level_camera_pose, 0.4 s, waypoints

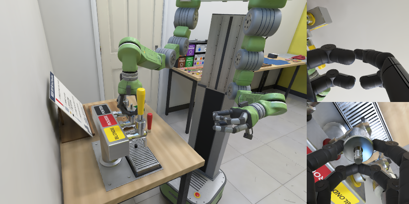R -79 367 629, 0 100 0, 100 0 -3, 33, tips 19 -24 145, 18 26 146, -18 5 139, -18 -5 139. L 217 312 460, -91 16 -39, 32 -35 -88, 0, tips 0 0 146, 18 -11 108, -18 -11 108, -18 11 108. Base. Camera 605, 2 45 89, 100 -4 0
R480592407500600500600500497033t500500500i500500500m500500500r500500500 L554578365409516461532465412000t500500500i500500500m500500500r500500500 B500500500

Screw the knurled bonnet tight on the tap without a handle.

R478592407500600500587500451018t500538480i501447466m500472481r500528481 Lt500499500i500499501m500499500r500500501
